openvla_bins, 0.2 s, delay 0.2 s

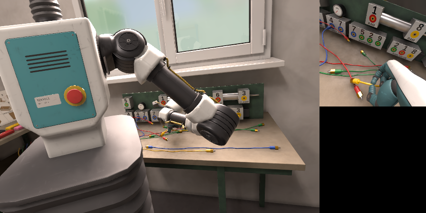R 57 137 1006, -18 90 40, 33 -33 88, 0, tips 18 37 106, 19 52 108, 6 45 63, -10 43 56, -22 42 51. Base. Camera 478, -14 -95 -29

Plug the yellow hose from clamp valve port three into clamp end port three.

145 133 111 132 152 135 0 128 128 128 128 128 128 128 128 128 128 128 128 128 128 128 128 128 128
